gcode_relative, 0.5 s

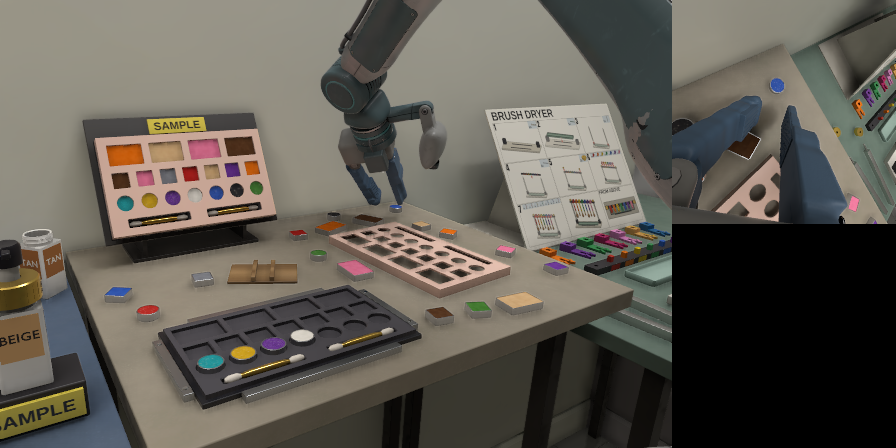R 550 -531 48, -3 -58 -81, -94 -26 22, 29. Base. Camera 132 315 291, 51 -80 -31, -84 -55 2

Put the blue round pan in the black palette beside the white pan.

G91 G1 X15.6 Y-49.5 Z-7.1 A0.1 B0.1 C4.2 S29.0
